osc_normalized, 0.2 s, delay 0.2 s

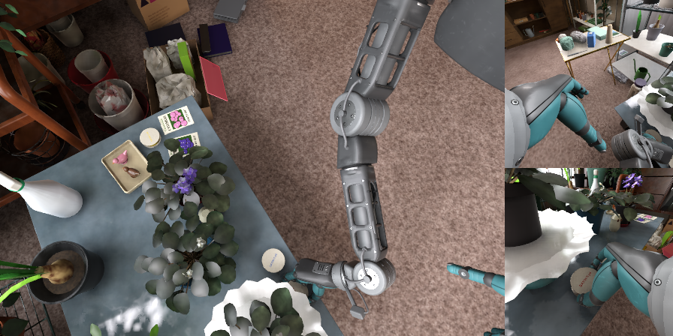R 628 -19 26, 52 8 -85, 15 -99 0, 37, tips 15 11 124, 15 82 125, 6 45 62, -10 43 55. L 468 170 330, 27 -30 -91, -47 -87 14, 96, tips 15 12 123, 21 -106 124, 4 -106 125, -13 -107 122. Base. Camera 660 -130 857, -25 -23 -94, -65 76 -2

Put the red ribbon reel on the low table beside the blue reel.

[0.001, -0.001, -0.003, -0.005, -0.005, -0.004, 0.20, -0.002, -0.061, 0.003, -0.003, 0.061, 0.003, 0.000, 0.000, 0.000, 0.000, 0.000, 0.000, 0.000, 0.000, 0.000, 0.000, 0.000, 0.000, -1.00, 0.000, 0.000, 0.000, 0.000, 0.000, 0.000, 0.000, 0.000, 0.000, 0.000, 0.000, 0.000, 0.000, 0.000, 0.000]
